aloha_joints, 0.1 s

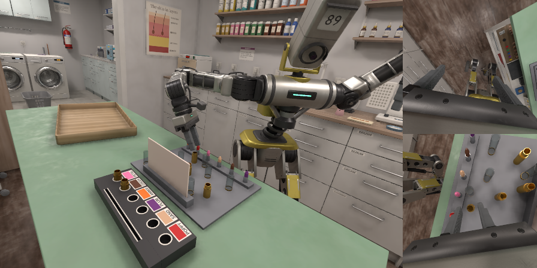R joints 89 128 -91 128 -68 78 -69, 205 -410 82, 18 38 -91, 91 -41 0, 36. L joints -17 136 46 110 138 -92 46, 337 222 304, 0 0 -100, 0 -100 0, 110. Torso joints 326. Base. Camera 884 -457 398, -92 9 -37, 6 99 9
[-0.290, 2.371, 0.796, 1.914, 2.405, -1.599, 0.802, 1.00, 1.557, 2.239, -1.596, 2.236, -1.186, 1.364, -1.198, 0.33, 0.326, 0.000, 0.000, 0.000]

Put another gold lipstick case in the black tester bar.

[-0.290, 2.371, 0.796, 1.914, 2.406, -1.600, 0.802, 1.00, 1.550, 2.239, -1.599, 2.235, -1.189, 1.356, -1.201, 0.33, 0.326, 0.000, 0.000, 0.000]
